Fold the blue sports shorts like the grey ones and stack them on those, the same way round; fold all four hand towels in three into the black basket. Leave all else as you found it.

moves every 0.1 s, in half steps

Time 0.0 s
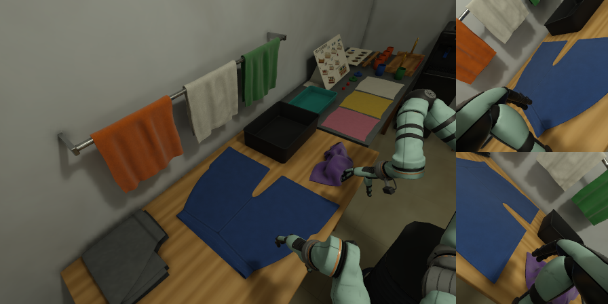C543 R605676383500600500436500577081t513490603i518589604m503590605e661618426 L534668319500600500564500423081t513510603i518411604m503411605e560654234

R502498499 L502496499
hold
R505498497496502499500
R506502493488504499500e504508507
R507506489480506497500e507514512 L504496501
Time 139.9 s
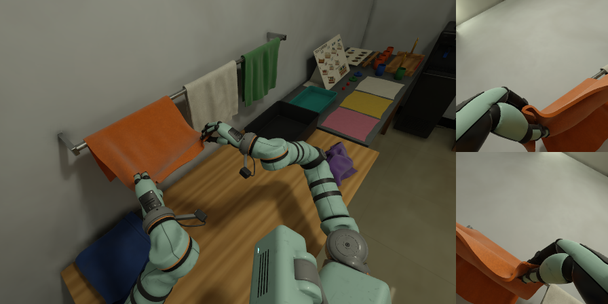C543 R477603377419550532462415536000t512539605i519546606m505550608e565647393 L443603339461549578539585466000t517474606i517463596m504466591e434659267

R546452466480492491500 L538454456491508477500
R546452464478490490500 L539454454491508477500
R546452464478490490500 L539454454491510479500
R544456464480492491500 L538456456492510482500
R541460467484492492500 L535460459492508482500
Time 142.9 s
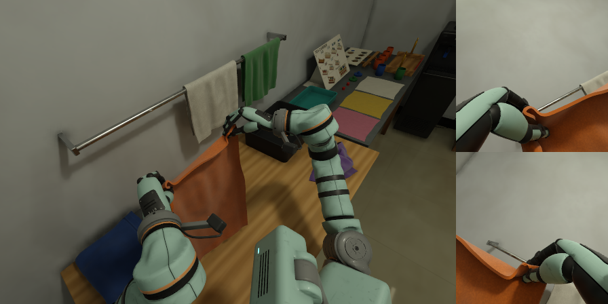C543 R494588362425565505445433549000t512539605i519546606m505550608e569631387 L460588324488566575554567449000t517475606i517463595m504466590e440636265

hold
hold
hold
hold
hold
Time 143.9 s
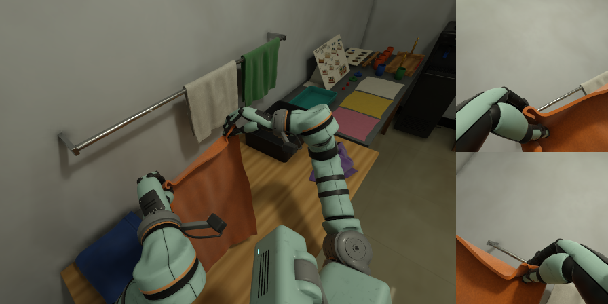C543 R494588362425565505445433549000t512539605i519546606m505550608e569631387 L460588324488566575554567449000t517475606i517463595m504466590e440636265

hold
hold
hold
hold
hold
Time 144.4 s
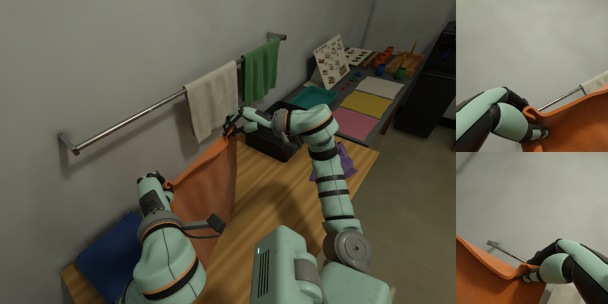C543 R494588362425565505445433549000t512539605i519546606m505550608e569631387 L460588324488566575554567449000t517475606i517463595m504466590e440636265

hold
hold
hold
hold
hold
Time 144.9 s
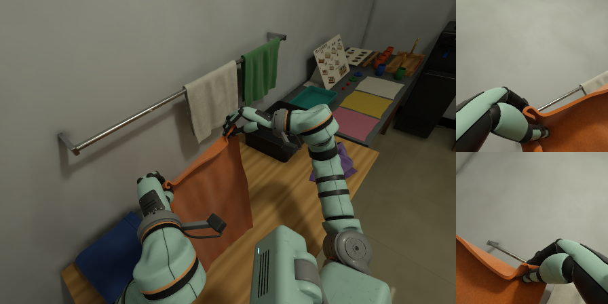C543 R494588362425565505445433549000t512539605i519546606m505550608e569631387 L460588324488566575554567449000t517475606i517463595m504466590e440636265

hold
hold
hold
hold
hold
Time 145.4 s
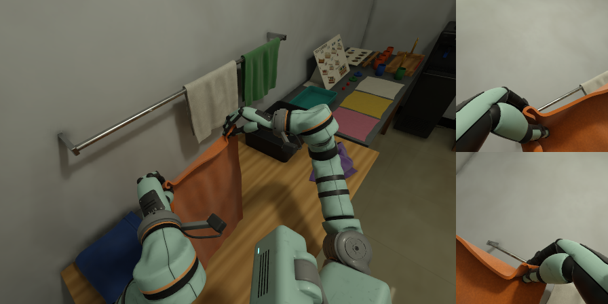C543 R494588362425565505445433549000t512539605i519546606m505550608e569631387 L460588324488566575554567449000t517475606i517463595m504466590e440636265

hold
hold
hold
hold
hold
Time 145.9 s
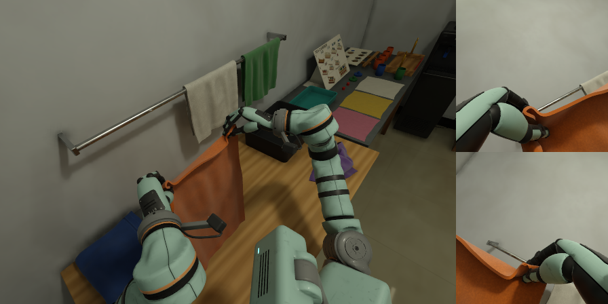C543 R494588362425565505445433549000t512539605i519546606m505550608e569631387 L460588324488566575554567449000t517475606i517463595m504466590e440636265

B498494499
B494482498
B489469496
B484458494
B482450493
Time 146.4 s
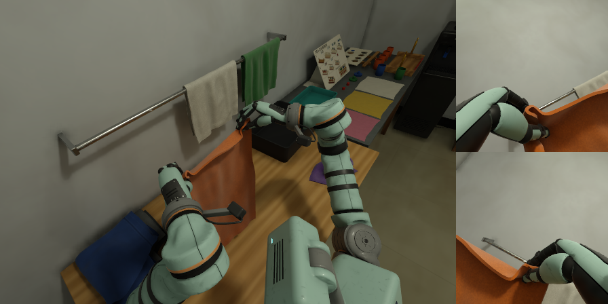C543 R506588369425566506445433550000t512539605i519546606m505550608e582631394 L471588331489565575554567449000t517475606i517463595m504466590e451636274

B481447493
B482450493
B485457494
B488468495
B493482497
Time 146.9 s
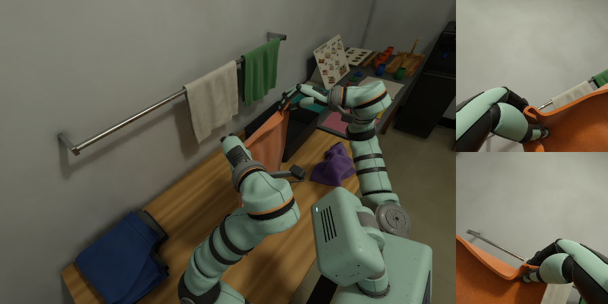C543 R534588386425565507447433551000t512539605i519546606m505550608e607631407 L498588349491566575552567447000t517475606i517463595m504466590e474636290

B496492499
B492492499
B482484498
B473475497
B465467496
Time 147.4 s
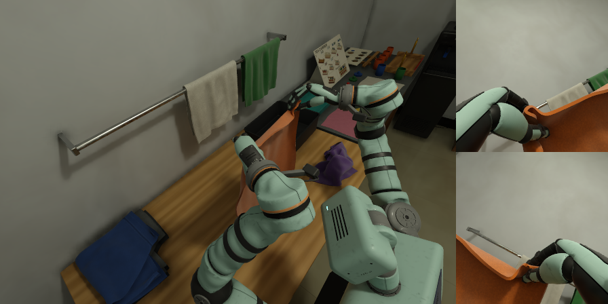C543 R543588386425566508446433551000t512539605i519546606m505550608e620631408 L506589349492566575552567447000t517475606i517463595m504466590e486636292

B459462495
B456460495
B457460495
B459462495
B463466495
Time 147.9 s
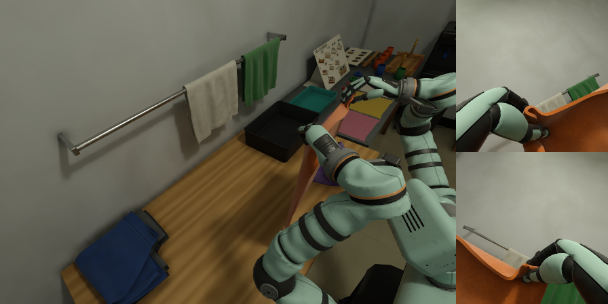C543 R579588388425565510448433553000t512539605i519546606m505550608e654631409 L542588352493566575551567446000t517475606i517463595m504467590e518636295

B470472496
B479479498
B488489499
hold
hold
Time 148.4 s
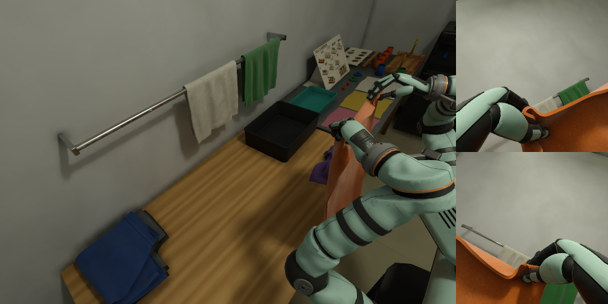C543 R594588389425565510449433553000t512539605i519546606m505550608e669631409 L557588354493566575550567446000t517475606i517463595m504467590e531637296

hold
hold
hold
hold
hold
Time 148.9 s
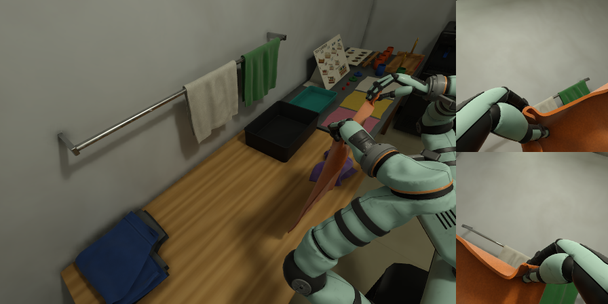C543 R594588389425565510449433553000t512539605i519546606m505550608e669631409 L557588353493566575550567446000t517475606i517463595m504467590e532636296

hold
R501496496500500500500 L501498496500500500500
R503496497
hold
hold
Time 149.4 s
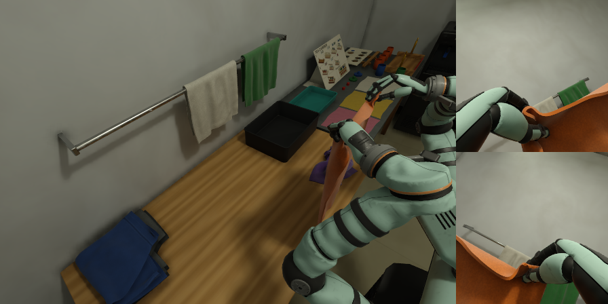C543 R593588388425566510448433553000t512539605i519546606m505550608e669631409 L557588353494566575550567445000t517475606i517463595m504467590e532636296

hold
hold
hold
hold
hold
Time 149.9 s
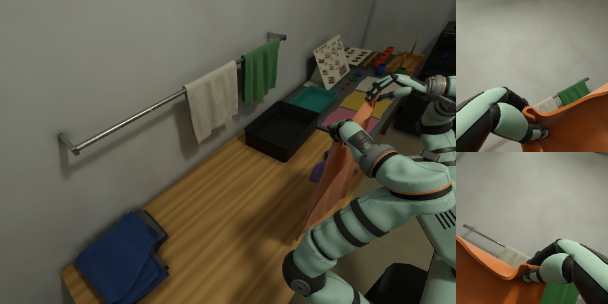C543 R593588388425566510448433553000t512539605i519546606m505550608e669631409 L556588353494566575550567445000t517475606i517463595m504467590e532636296

hold
hold
hold
hold
hold
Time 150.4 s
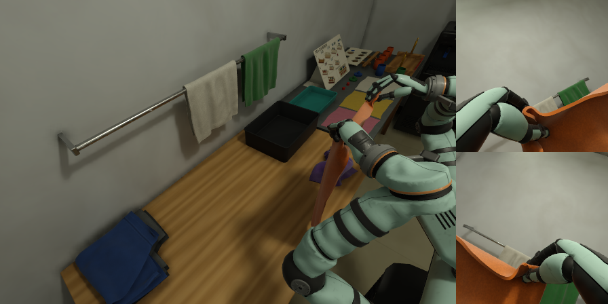C543 R593588388425566510448433553000t512539605i519546606m505550608e669631409 L556588353494566575550567445000t517475606i517463595m504467590e532636296

hold
hold
hold
hold
hold
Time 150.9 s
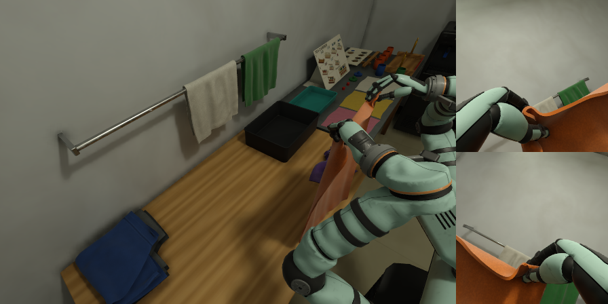C543 R593588388425566510448433553000t512539605i519546606m505550608e669631409 L556588353494566575550567445000t517475606i517463595m504467590e532636296

hold
hold
hold
hold
hold
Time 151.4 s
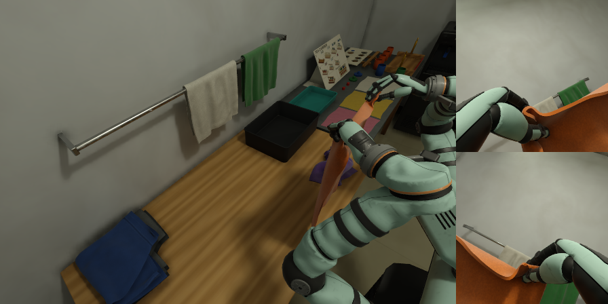C543 R593588388425566510448433553000t512539605i519546606m505550608e669631409 L556588353494566575550567445000t517475606i517463595m504467590e532636296

hold
hold
hold
hold
hold
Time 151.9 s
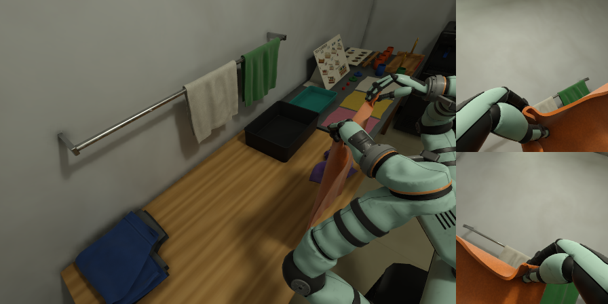C543 R593588388425566510448433553000t512539605i519546606m505550608e669631409 L556588353494566575550567445000t517475606i517463595m504467590e532636296

hold
hold
hold
hold
hold
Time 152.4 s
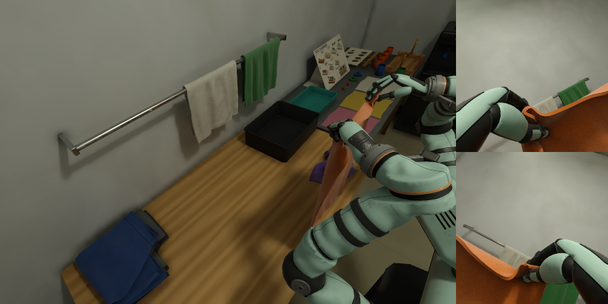C543 R593588388425566510448433553000t512539605i519546606m505550608e669631409 L556588353494566575550567445000t517475606i517463595m504467590e532636296

hold
hold
hold
hold
hold
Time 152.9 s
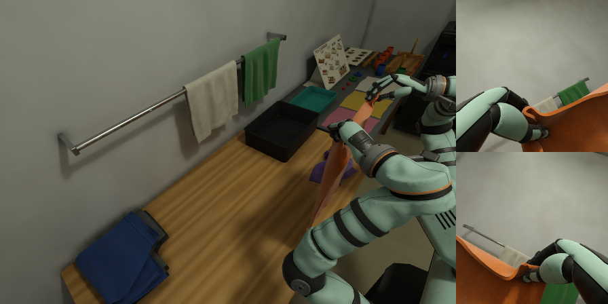C543 R593588388425566510448433553000t512539605i519546606m505550608e669631409 L556588353494566575550567445000t517475606i517463595m504467590e532636296

hold
hold
hold
hold
hold
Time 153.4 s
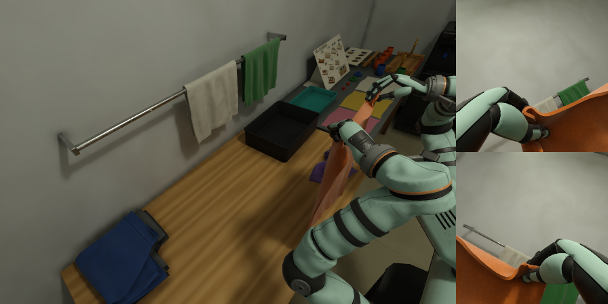C543 R593588388425566510448433553000t512539605i519546606m505550608e669631409 L556588353494566575550567445000t517475606i517463595m504467590e532636296

hold
hold
hold
hold
hold
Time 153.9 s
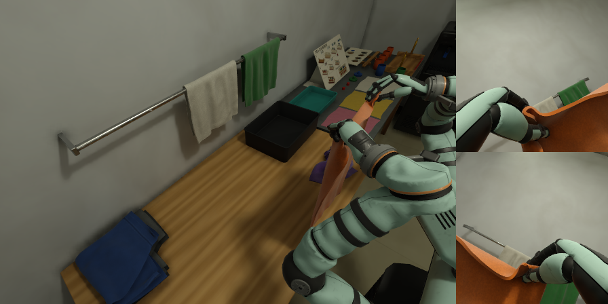C543 R593588388425566510448433553000t512539605i519546606m505550608e669631409 L556588353494566575550567445000t517475606i517463595m504467590e532636296

hold
hold
hold
hold
hold
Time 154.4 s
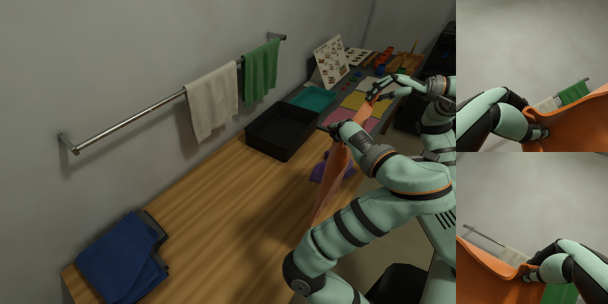C543 R593588388425566510448433553000t512539605i519546606m505550608e669631409 L556588353494566575550567445000t517475606i517463595m504467590e532636296

hold
hold
hold
hold
hold
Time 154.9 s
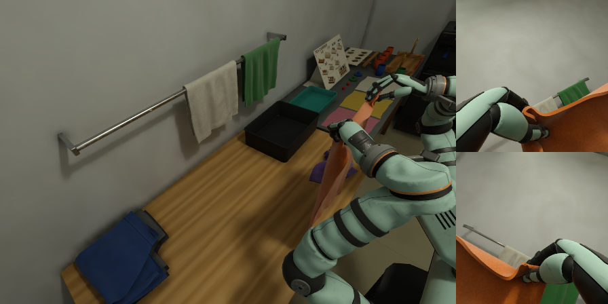C543 R593588388425566510448433553000t512539605i519546606m505550608e669631409 L556588353494566575550567445000t517475606i517463595m504467590e532636296

hold
hold
hold
hold
Le495502495
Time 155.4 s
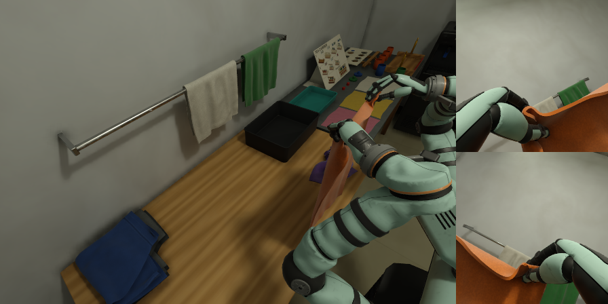C543 R593588388425566510448433553000t512539605i519546606m505550608e669631409 L556588353494566575550567445000t517475606i517463595m504467590e532636296

Le483486461
Le477470430
Le480466418
Le488464418
Le496464420
